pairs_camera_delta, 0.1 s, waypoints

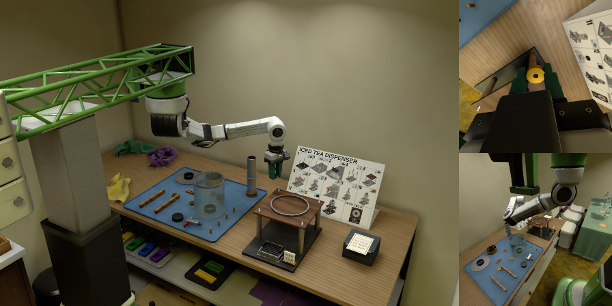R 209 101 1820, 2 91 42, 81 -26 52, 29. Base. Camera 1073, -2 -91 -42

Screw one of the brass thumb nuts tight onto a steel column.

position x=+62 y=+22 z=-50 rotation rx=-0.2 ry=-8.1 rz=-3.9 grip=-29 | base forward=+0 left=+0 turn_left=+0.0
